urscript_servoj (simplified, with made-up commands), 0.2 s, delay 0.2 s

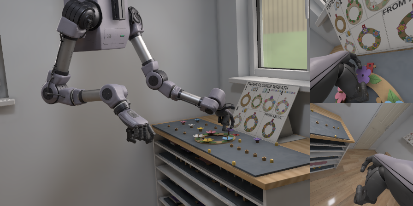R joints -31 2 125 -5 -58 11, 305 -290 149, 0 0 -100, 99 -15 0, 22, tips 15 21 109, 23 73 110, 5 43 74, -11 40 66, -27 37 59. L joints 18 0 51 -40 -69 98, 494 373 42, 0 0 -100, -12 -99 0, 23, tips 15 -20 108, 23 -73 109, 5 -43 68, -12 -41 61, -27 -39 55. Torso joints 654. Base. Camera 904 -1498 519, -40 90 -16, 92 39 -7
right: servoj([-0.5397, 0.0264, 2.1805, -0.0898, -1.0052, 0.1914])
right: rq_move(195)
right: set_thumb([0.015, 0.021, 0.109])
right: set_index([0.023, 0.073, 0.110])
right: set_middle([0.005, 0.043, 0.074])
right: set_ring([-0.011, 0.040, 0.066])
right: set_little([-0.027, 0.037, 0.059])
left: servoj([0.3094, 0.0001, 0.8960, -0.6921, -1.2067, 1.7026])
left: rq_move(194)
left: set_thumb([0.015, -0.020, 0.108])
left: set_index([0.023, -0.073, 0.109])
left: set_middle([0.005, -0.043, 0.068])
left: set_ring([-0.012, -0.041, 0.061])
left: set_little([-0.027, -0.039, 0.055])
set_torso([0.654])
set_base([0.000, 0.000, 0.0000])

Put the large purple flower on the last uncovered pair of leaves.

right: rq_move(196)
right: set_index([0.023, 0.072, 0.110])
right: set_ring([-0.011, 0.040, 0.065])
right: set_little([-0.027, 0.038, 0.059])
left: servoj([0.3294, 0.0010, 0.8173, -0.7068, -1.1616, 1.7425])
left: rq_move(200)
left: set_thumb([0.016, -0.021, 0.107])
left: set_middle([0.005, -0.043, 0.069])
left: set_ring([-0.011, -0.041, 0.061])
set_base([0.000, 0.000, -0.0002])
